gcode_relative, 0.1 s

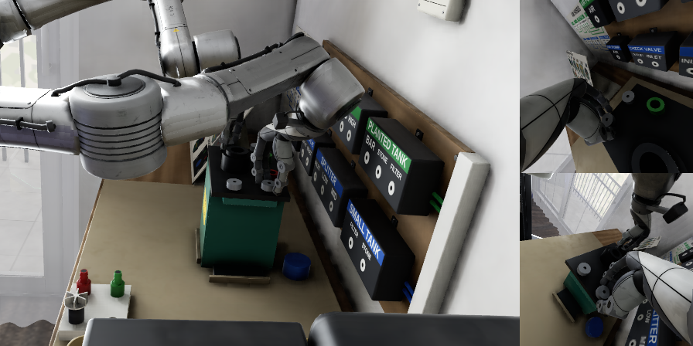R 705 -93 224, 1 0 -100, -37 93 0, 30, tips 15 28 134, 26 74 135, 7 74 135, -11 43 71. L 641 99 222, 0 -2 -100, -32 -95 2, 29, tips 15 -28 134, 25 -74 135, 6 -74 135, -11 -43 71. Base. Camera 516 -941 623, 18 90 -40, 98 -13 14

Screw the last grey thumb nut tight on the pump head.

T1 G91 G1 X-0.5 Y-0.4 Z-0.1 A-0.3 B-0.2 C0.8 S29.7
T2 G91 G1 X0.0 Y0.3 Z-0.2 A-0.1 B-0.2 C0.5 S29.2
